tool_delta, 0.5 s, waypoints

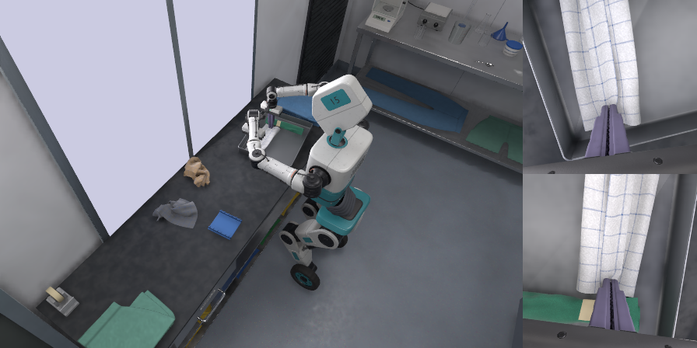R 151 1615 1686, 6 100 -2, -87 6 49, 2. L 45 1612 1483, 5 100 -2, 88 -5 -48, 2. Base. Camera 1639, 4 78 62, 100 -6 0

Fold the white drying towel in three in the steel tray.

R499504493500500500498 L499496493501500500498
